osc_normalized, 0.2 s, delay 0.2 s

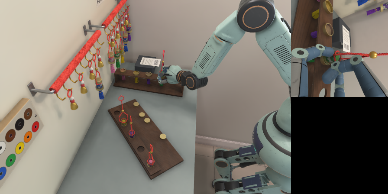R 538 -212 898, 70 -61 -37, -36 -75 56, 27, tips 0 -21 136, -18 -11 96, -20 12 148. Base. Camera 418 679 1564, 16 -70 -69, -97 -23 0

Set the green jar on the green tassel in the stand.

[0.000, 0.000, 0.000, 0.000, 0.000, 0.000, 0.56, 0.000, -0.049, 0.013, 0.000, 0.000, 0.000, -0.055, 0.060, 0.012, 0.000, 0.000, 0.000]
